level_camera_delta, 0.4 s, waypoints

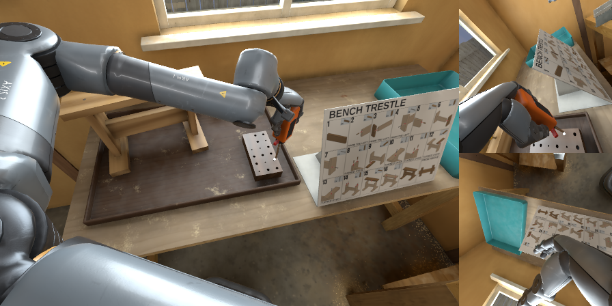R 570 222 346, 26 0 97, 0 100 0, 90, tips 17 -7 124, 28 99 125, 6 100 124, -17 101 121. L 145 413 399, 3 100 1, -79 3 -62, 35, tips 22 -21 123, 26 -73 124, 6 -71 125, -14 -67 121. Base. Camera 1461, 0 80 60, 100 0 0

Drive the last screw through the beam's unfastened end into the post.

R500500500500500500501t500500500i500500500m500500500r500500500 L500501502500500503485t505457482i498525492m500517494r500500500 B500500500
